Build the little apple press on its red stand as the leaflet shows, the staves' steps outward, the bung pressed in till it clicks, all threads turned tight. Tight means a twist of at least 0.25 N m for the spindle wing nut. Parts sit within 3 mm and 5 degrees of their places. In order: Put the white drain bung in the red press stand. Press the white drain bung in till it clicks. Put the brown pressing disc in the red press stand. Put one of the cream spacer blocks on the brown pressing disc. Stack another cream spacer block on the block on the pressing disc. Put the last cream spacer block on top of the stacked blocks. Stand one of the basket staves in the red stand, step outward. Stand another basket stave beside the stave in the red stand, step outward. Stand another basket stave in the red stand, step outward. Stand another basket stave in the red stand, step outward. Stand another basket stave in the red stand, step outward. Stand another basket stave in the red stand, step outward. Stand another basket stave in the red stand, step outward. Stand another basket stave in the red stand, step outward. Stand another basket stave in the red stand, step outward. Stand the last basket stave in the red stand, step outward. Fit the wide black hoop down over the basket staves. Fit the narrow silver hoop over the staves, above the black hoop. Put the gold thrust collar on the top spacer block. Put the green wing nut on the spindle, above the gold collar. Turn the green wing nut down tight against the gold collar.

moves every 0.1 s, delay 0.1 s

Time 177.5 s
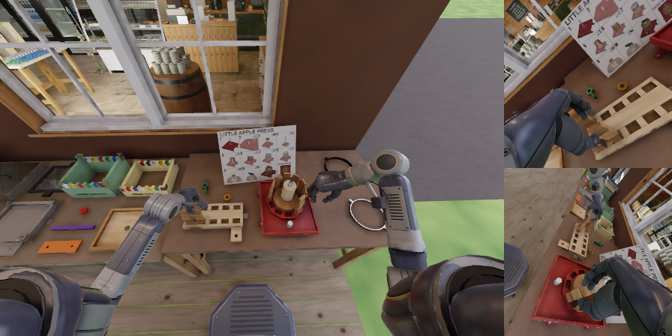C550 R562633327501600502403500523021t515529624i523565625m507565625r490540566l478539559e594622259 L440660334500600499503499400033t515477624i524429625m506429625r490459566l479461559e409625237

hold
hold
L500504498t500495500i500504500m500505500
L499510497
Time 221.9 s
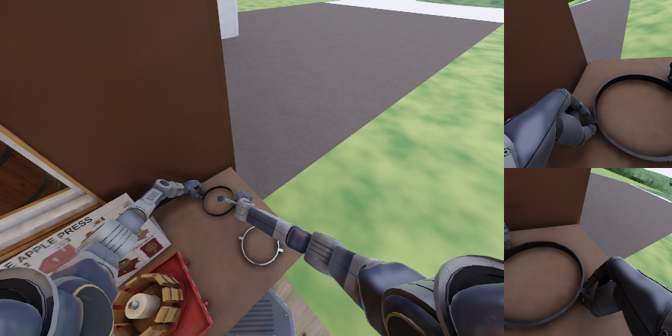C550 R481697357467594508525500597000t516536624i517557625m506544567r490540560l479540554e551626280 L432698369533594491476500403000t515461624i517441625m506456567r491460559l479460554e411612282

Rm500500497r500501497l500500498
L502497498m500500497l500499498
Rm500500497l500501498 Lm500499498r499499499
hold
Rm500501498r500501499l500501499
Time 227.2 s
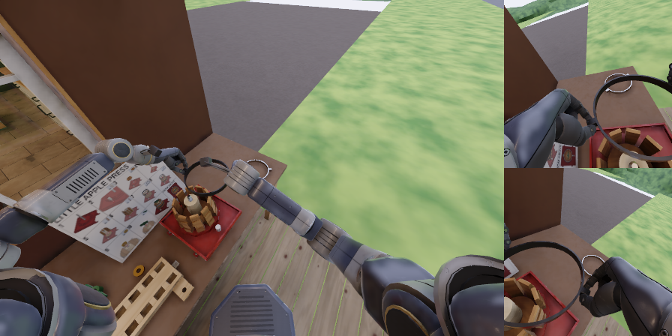C550 R481630345467594508525500597000t515536624i516557625m507545563r490542556l478542551e554622288 L433630357534594491476500403000t515461624i516441625m506454563r490457556l478458551e380581264

hold
hold
R498498493500501500500 L498497496500501500500
R494497490500503500500 L496496495500503500500
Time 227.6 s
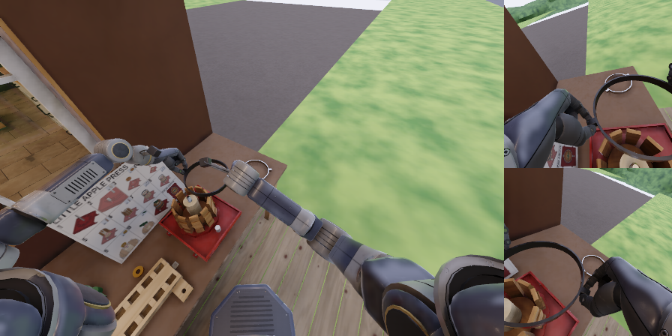C550 R481630344467594508526501597000t516536624i517557625m507545563r490542556l478542551e553622288 L432629357533594491475500403000t515461624i516441625m506454563r490457556l478458551e379581263

R488496484501506500500 L491496494500506500500
R483495478501508500500 L487495492500508500500
R476494471500510500500 L482493488501510500500
R472493466500512500500 L479493486501512500500
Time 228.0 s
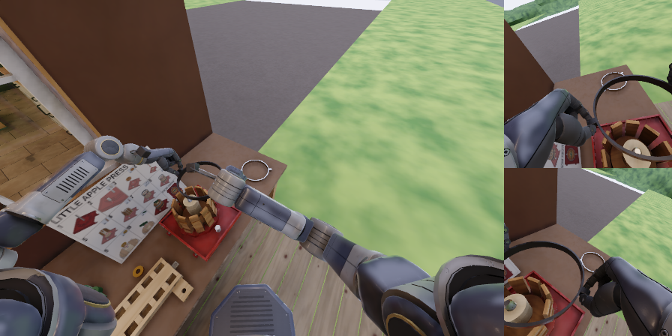C550 R473628335468594512537500593000t516536624i517557625m507545563r490542556l478542551e545620288 L426627353532594488464500407000t515461624i516441625m506454563r490457556l478458551e379582260

R473497466501512500500 L481497486500512500500
R476503471501510500500 L484502488500510500500
R482511478500507500500 L489510491500508501500e501503500
R489517485499505500500 L493517494500506501500e502505501
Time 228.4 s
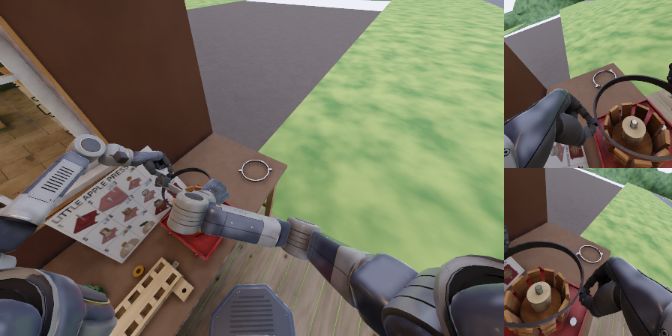C550 R462630323471594518551499586000t516536624i517557625m507545563r490542556l478542551e533618288 L419629348530594483449501414000t516461624i516441625m506454563r490457556l478458551e380584259

R495523491499503500500 L497522496e504510501
R499525495 L499524498500501500500e505512501
R501521497 L500521499e505511502
R501515499 L501515499e504508502
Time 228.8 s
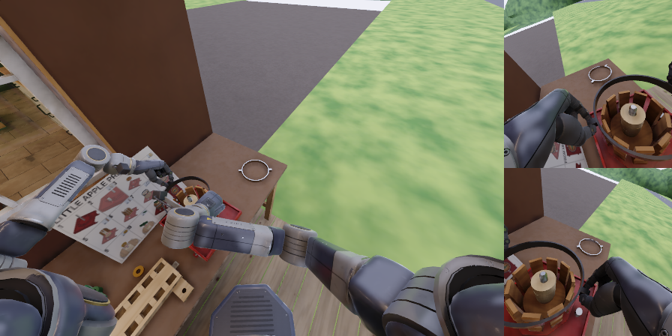C550 R460640321471594518554500584000t516536624i517557625m507545563r490542556l478542551e533621284 L417640347529594482447501415000t516461624i516441625m506454563r490457556l478458551e381589259

R502510499 L501509498e502505501
R502505499 L500505499e501502502
L501502499
R501500498 L501499499
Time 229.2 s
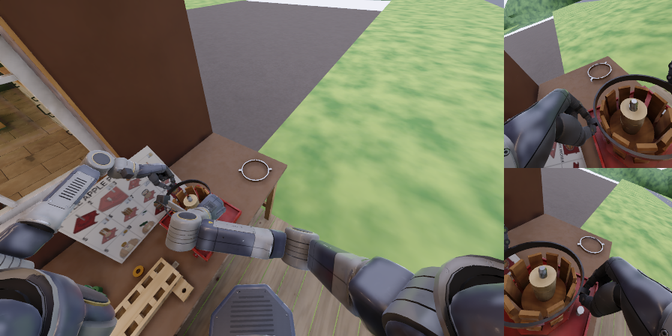C550 R460643321471594518553500585000t516536624i517557625m507545563r490542556l478542551e534622283 L417643347529594482447501415000t516461624i516441625m506454563r490457556l478458551e382590259

hold
hold
R502499500 L501499499
R502501501501499500500 L501501500500499499500
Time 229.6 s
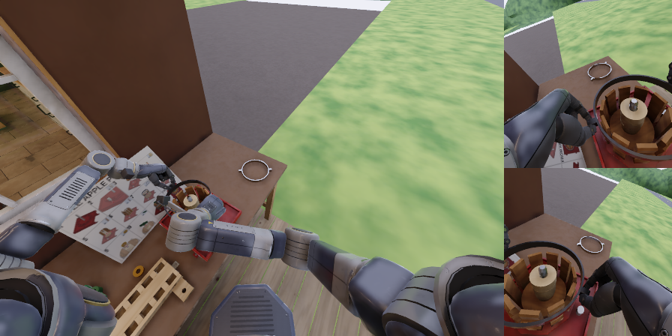C550 R460644321472594518553500585000t516536624i517557625m507545563r490542556l478542551e534622283 L417643347529594482447501415000t516461624i516441625m506454563r490457556l478458551e382590259

R503503502501499499500 L501505500501499499500
R503505502501499498500 L501507500501499499500
R502508501 L501509500501499499500
R502511500t503530486i506469483r500501500 L501511500501499499500
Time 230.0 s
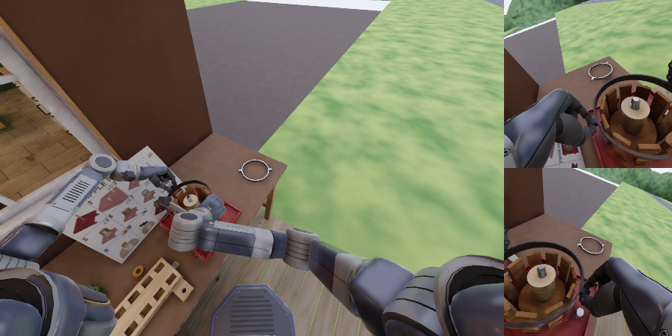C550 R460647322473594519552498585000t516536624i517557625m507545563r490542556l478542551e534622282 L417647348531594484448503415000t516461624i516441625m506454563r490457556l478458551e383593258

R502512499500499500500e504501500 L501512499
R502512498 L501511499
R502511499 L501511499
R502510499 L501509499
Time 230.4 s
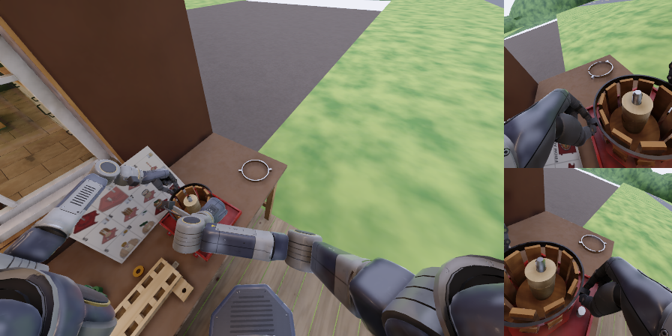C550 R460653323473595519552498586000t516536624i516557625m507545563r490543556l478542551e536623281 L417653348532593484449503414000t516461624i516441625m506454563r490457556l478458551e385596258

R501508498 L501507499
R501507498 L501507499
R501510498 L500509499
R501513499 L500513499e503503504
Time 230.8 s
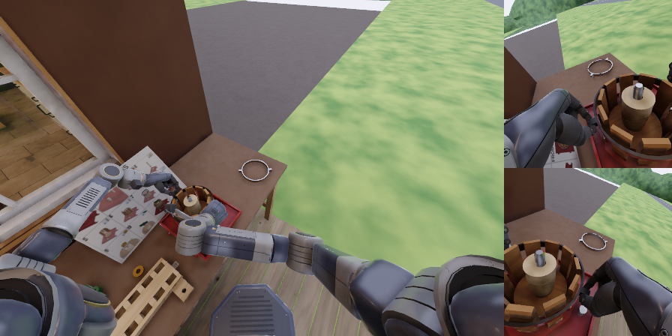C550 R460657323473594519552498586000t516536624i516557625m507545563r490543556l478542551e537624280 L417657348532593484449503414000t516461624i516441625m506454563r490457556l478458551e386599259

R502518499 L501518499t504470485
R502521499 L501521499
R502520499 L501520500
R501517500 L501517500
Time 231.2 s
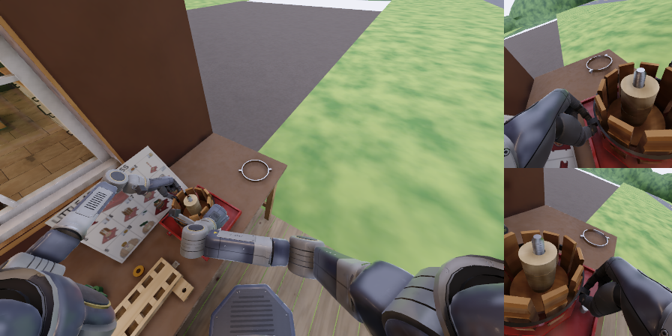C550 R460665323473594519551498586000t516536624i516557625m507545563r490543556l478542551e538626279 L417666348532593484449503414000t516461624i516441625m506454562r490457556l478458551e388602261

R501512499 L501512499
R502506499 L500506499500499500500
R503502502501496500500 L499501497500496500500
R504499504501494500500 L498499494500494500500
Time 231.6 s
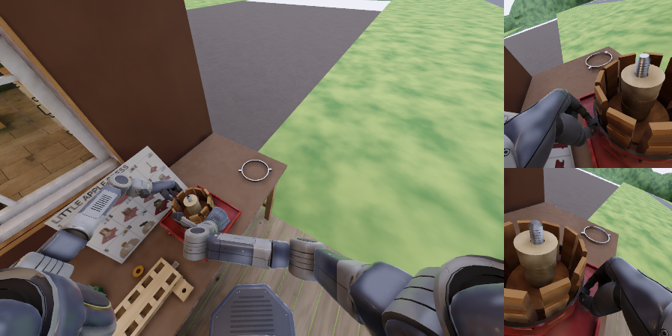C550 R460669323473594518549497587000t516536624i516557625m507545563r490543556l478542551e539626277 L417669348533593485451503413000t516461624i516441625m506454562r490457556l478458551e390604260

R502498499500500500500 L500499498500500500500
R498498493500507500500 L504498505500507500500
R498499493500507500500 L504498506500507501500
R500499496500504500500
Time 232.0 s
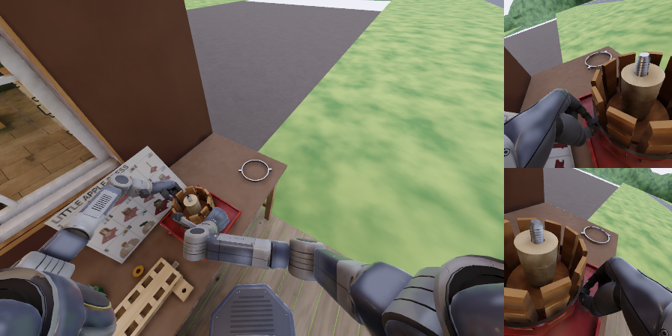C550 R460669322474594519553498585000t516536624i516557625m507545563r490543556l478542551e537626277 L418670348531593483446502416000t516461624i516441625m506454562r490457556l478458551e390603262

R503499500500498500500 L501499497501498500500e498499497
R505500503500494500500 L499499494501494500500
R503500501 L499499496500496500500
R501499498500501500500 L500499500500501500500
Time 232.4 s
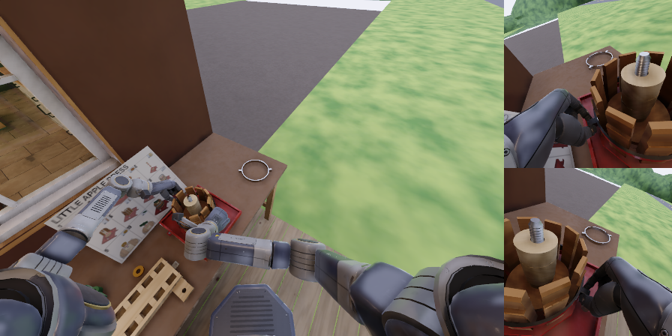C550 R460670323473595518550497587000t516536624i516557625m507545563r490543556l478542551e538626277 L417670348532594485450503413000t516461624i516441625m506454562r490457556l478458551e389603260

R500499498 L501499501
R501499499500501500500
hold
hold
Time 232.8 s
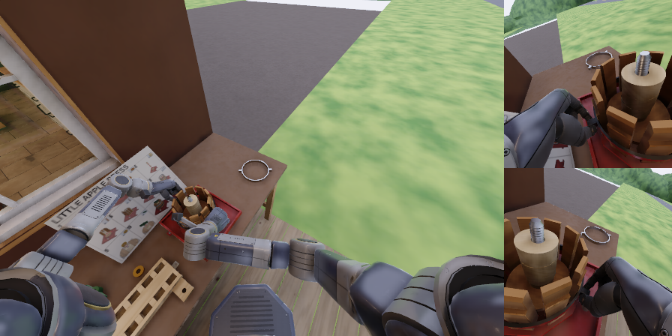C550 R460670323473595519551497586000t516536624i516557625m507545563r490543556l478542551e538626277 L417670348532594484449503414000t516461624i516441625m506454562r490457556l478458551e390603261

Lt503469485
hold
R501499498
R501499497 L500499499
R500499497500501500500 L500499498500501500500
R500499495
